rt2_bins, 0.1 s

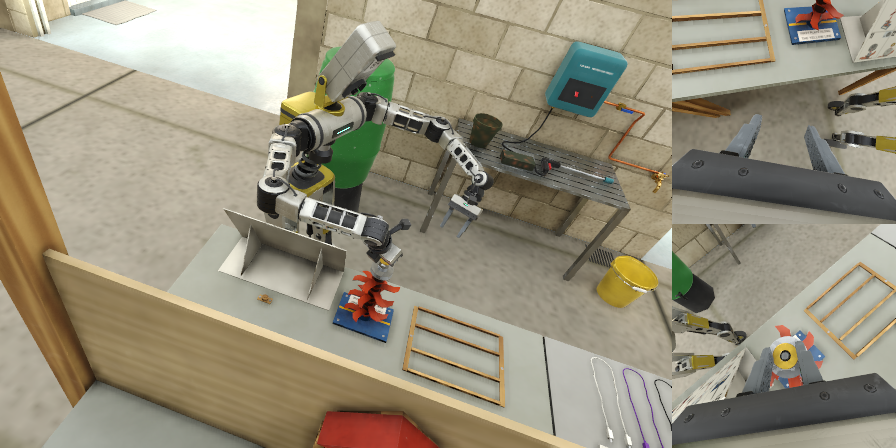R 520 -257 312, 7 57 -82, 99 -12 0, 32. L 576 145 219, -1 -50 -87, -100 1 0, 60. Base. Camera 812 -1104 1169, -37 65 -66, 76 62 18

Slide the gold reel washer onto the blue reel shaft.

0 128 128 126 128 128 128 204 128 128 128 128 128 128 115 128 128 128
